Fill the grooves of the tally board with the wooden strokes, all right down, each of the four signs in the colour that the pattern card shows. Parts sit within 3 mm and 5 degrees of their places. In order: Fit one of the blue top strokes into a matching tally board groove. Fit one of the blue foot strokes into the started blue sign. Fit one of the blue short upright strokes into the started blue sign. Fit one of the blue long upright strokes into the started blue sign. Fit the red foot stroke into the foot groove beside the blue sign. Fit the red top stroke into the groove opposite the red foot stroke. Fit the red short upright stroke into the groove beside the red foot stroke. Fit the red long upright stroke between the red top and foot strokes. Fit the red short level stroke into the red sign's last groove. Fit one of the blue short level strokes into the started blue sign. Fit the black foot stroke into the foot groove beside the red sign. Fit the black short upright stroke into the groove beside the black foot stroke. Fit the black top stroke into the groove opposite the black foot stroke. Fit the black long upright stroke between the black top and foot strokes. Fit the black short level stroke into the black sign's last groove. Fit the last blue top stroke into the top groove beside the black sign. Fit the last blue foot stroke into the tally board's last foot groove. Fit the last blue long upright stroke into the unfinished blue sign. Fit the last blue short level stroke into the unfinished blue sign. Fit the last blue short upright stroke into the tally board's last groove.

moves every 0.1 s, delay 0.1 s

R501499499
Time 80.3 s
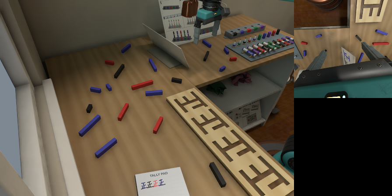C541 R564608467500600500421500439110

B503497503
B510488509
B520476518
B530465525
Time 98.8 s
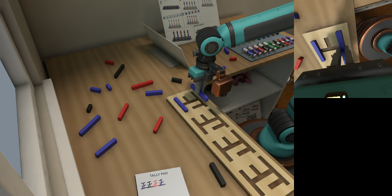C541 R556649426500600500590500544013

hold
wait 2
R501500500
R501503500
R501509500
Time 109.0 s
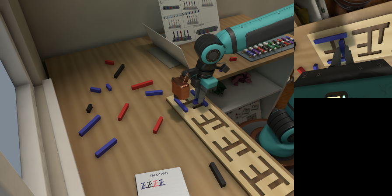C541 R553650413500600500545500411013

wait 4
R502499501
hold
hold
hold
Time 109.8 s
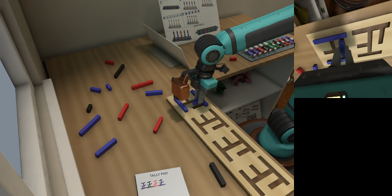C541 R553650413500600500545500411013

hold
R501500500
R502503499
R502508499
R502513500
R501515500
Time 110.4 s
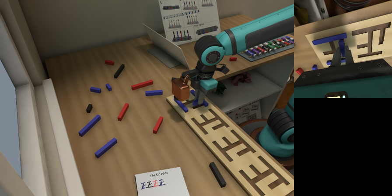C541 R553652413500600500545500411013

R501514500
R501509500
hold
hold
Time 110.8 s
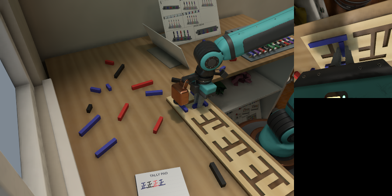C541 R553656413500600500545500411013

hold
R501499500500500500517
hold
hold
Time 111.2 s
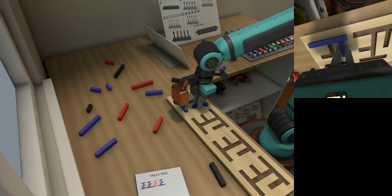C541 R553656413500600500545500411023

hold
R501493500
R500483501
R491473506500502500500
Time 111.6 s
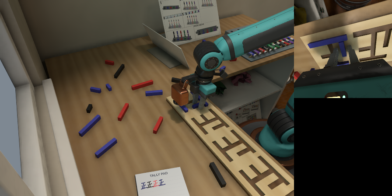C541 R553655413500600500545500411030

R477468513500505500500
R461472521500509500500
R449481528500511500500
R443490531500512500500
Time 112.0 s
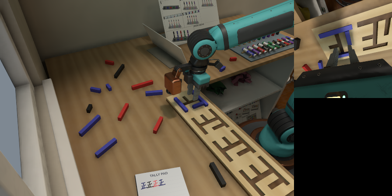C541 R545646418500600500539500408030

R440496533500513500500
R440499533500513500500
R440502533501513501500
R445507530501512501500
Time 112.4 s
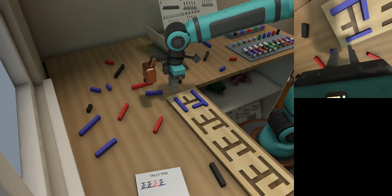C541 R525645429501600499525499403030

R453514526501510501500
R466519519500507501500
R480521512500504501500
R491516506
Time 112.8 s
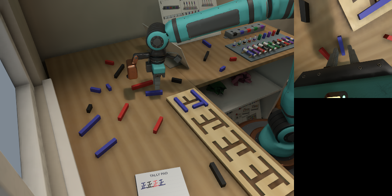C541 R509651438500600500513500401030

hold
hold
R501500500
R501499499500501500500
hold
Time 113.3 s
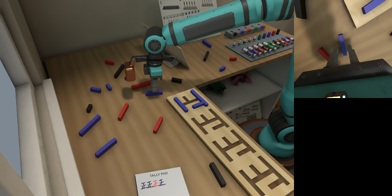C541 R508653439500600500513500401030

R501499500
R501500500
R501506500
R501513500
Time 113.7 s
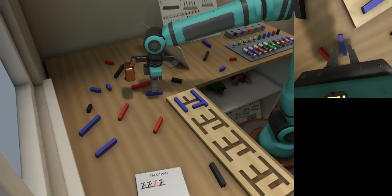C541 R508654439500600500512500401030

R502516500
R502514500
R502508500
hold
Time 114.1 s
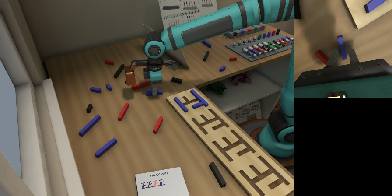C541 R508659439500600500512500401030

hold
hold
R501498500500500500470
hold
hold
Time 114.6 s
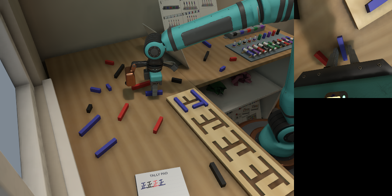C541 R508659439500600500512500401015

hold
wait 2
R501487500
R504476499500499500500
R514463494500496500500
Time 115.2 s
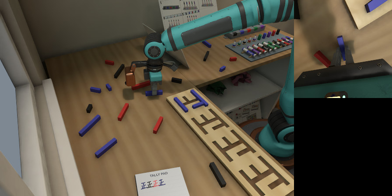C541 R508659439500600500512500401013

R528460487500493500500
R545468480500489500500
R557480475500487500500
R563491472500485500500
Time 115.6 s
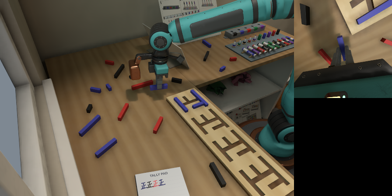C541 R518646434500600500521500402013

R564498470500484500500
R560503473500485500500
R552507476500487500500
R539510483499491499500
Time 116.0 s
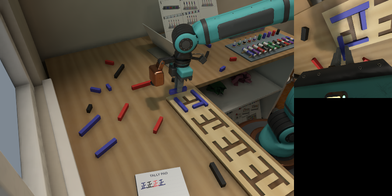C541 R535646425499600501536501407013

R526511489499494499500
R514508494
hold
hold
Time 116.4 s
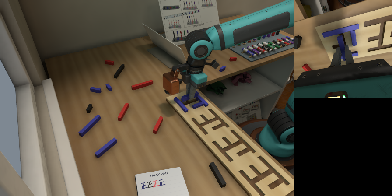C541 R546650420500600500544500410013

R502499500
hold
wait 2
R501501500
R501504500
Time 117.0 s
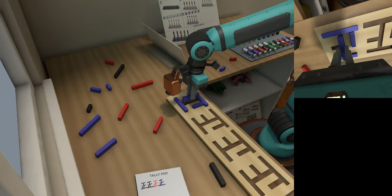C541 R546650420500600500544500410013

R501509500
R501513500
R501515500
R501513500
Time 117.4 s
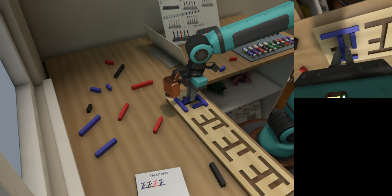C541 R546653420500600500544500410013

R501509500
hold
hold
hold
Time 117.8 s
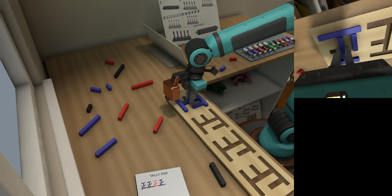C541 R546656420500600500544500410013

R502499500500500500517
hold
hold
hold
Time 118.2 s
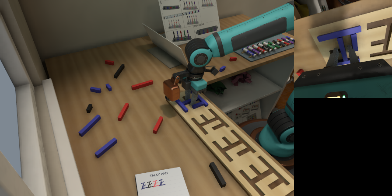C541 R546656420500600500544500410030

R500493501
R499483501
R492473506
R480467513
R465470523
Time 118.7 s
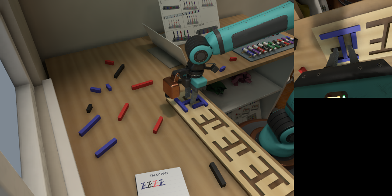C541 R545652420500600500544500410030

R453479530
R446488535
R443494537
R443497537
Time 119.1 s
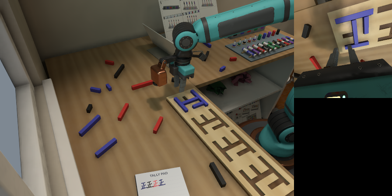C541 R532645429500600499544499410030

R443499537
R443501537501501501500
R443503537
R448508534
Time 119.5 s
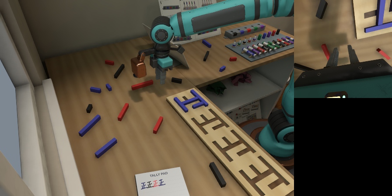C541 R510645444500600500544499410030

R457515528
R470520521
R482521512
R492516506
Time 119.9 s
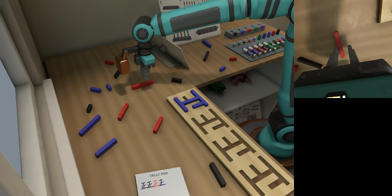C541 R497649453500600500543500410030

hold
hold
hold
hold
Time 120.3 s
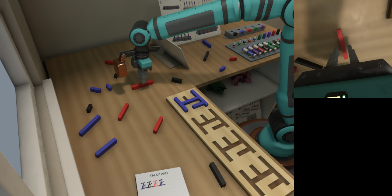C541 R495653454500600500543500410030

R501507500
R501514500
R501517500
R501514500
R501507500
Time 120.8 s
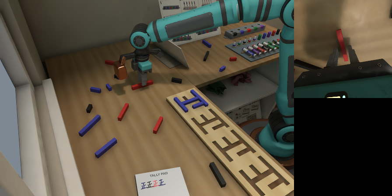C541 R495657454500600500543500410030

hold
hold
R502499500
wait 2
R501498500500500500470
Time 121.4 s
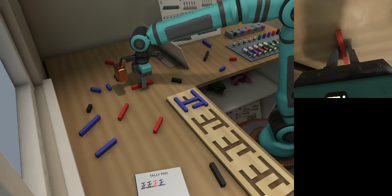C541 R495659454500600500543500410030

hold
hold
hold
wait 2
R501487500
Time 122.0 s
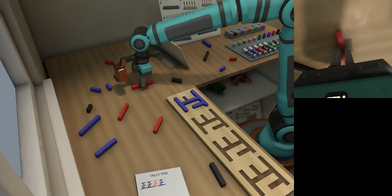C541 R495659454500600500543500410013

R503475499500501500500
R511461494500505500500
R520457487500510500500
R531466479500517500500
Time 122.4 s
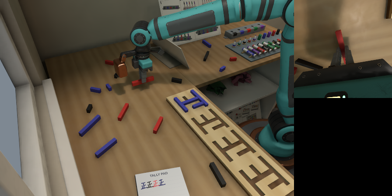C541 R497650452500600500539500408013

R538478473500521500500
R543489470500524500500
R544493469500525500500
R545494469500525500500
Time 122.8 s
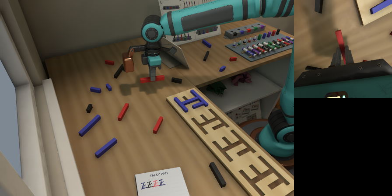C541 R510644443500600500514501401013

R545495468499525500500
R545496469499525500500
R545496468499525500500
R545497469500525500500
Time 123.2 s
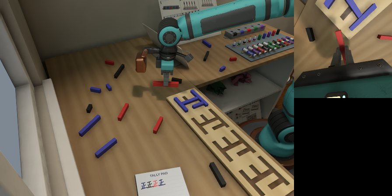C541 R522643433500600500488500401013

R545497468500525500500
R545499469500525500500
R545499469500525500500
R545500469499525500500
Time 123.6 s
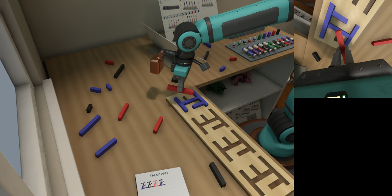C541 R537643422500600500460500408013

R545501469499525499500
R545501468499525499500
R545502468500525499500
R545502468500525500500
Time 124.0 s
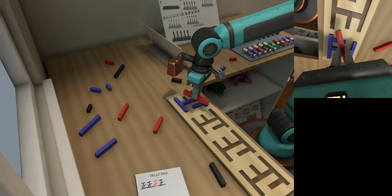C541 R553644410500600500432500426013

R545503469500525500500
R541506472500523500500
R537509475499520500500
R528512481499515500500
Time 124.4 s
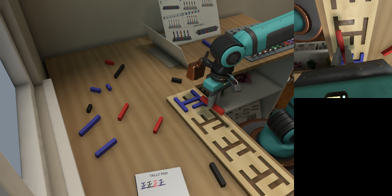C541 R566646400500600501415500447013

R519513487499510500500
R510510494
hold
hold
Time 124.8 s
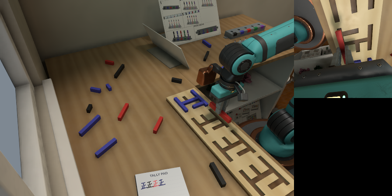C541 R571649397500600500411500455013

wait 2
R501502499
R501505499
R501510499
R501513500
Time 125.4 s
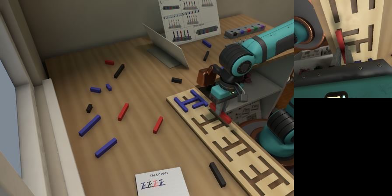C541 R571651396500600500411500455013

R501514500
R501513500
R501509500
hold
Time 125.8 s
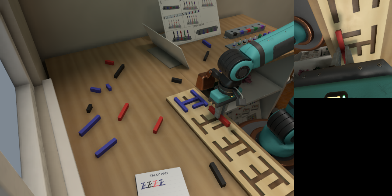C541 R571656397500600500411500455013

hold
hold
R501499500500501500517
hold
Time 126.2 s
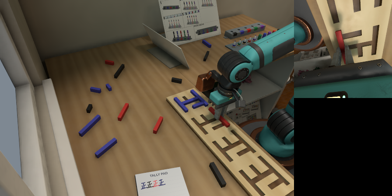C541 R571656397500600500411500455013

hold
hold
R501493500
R500483500
R491473501500502500500
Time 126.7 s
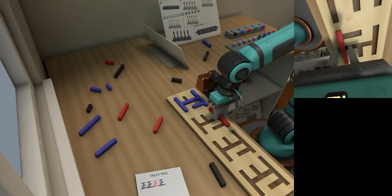C541 R571656397500600500410500456030

R476466502500505500500
R458469504500509500500
R445478505500513500500
R437488506500515500500
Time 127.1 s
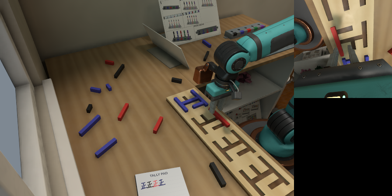C541 R564647397500600500408500460030

R433493507500516500500
R432495507501516500500
R432496507501516500500
R432497507500516500500
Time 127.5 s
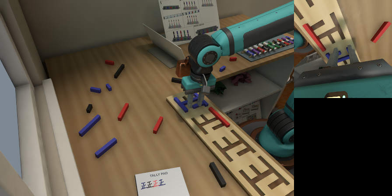C541 R540643400501600500402500479030

R432498507500516501500
R432499507500516501500
R432500507500515501500
R432501508500515501500
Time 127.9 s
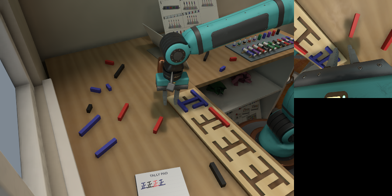C541 R519643403501600500400501495030

R432502507500516501500
R433504507500516501500
R433505507500516500500
R438509507500514500500
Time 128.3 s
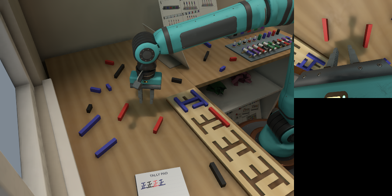C541 R494644406500600500401500516030

R448516506500512500500
R464521504500509501500
R479522502
R491516501
